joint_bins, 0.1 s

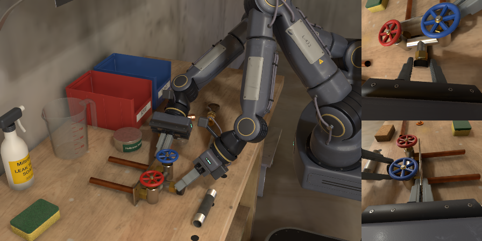R joints -33 79 8 57 52 32 80, 506 351 45, 0 86 -50, 100 0 0, 4. L joints -26 49 -77 134 142 45 -169, 412 422 28, 64 33 -69, -1 -90 -44, 36. Torso joints 521. Camera 127 1206 706, 30 -81 -51, -94 -35 0

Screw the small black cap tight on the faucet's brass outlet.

128 128 128 128 128 128 128 0 146 109 140 118 85 124 163 96 127
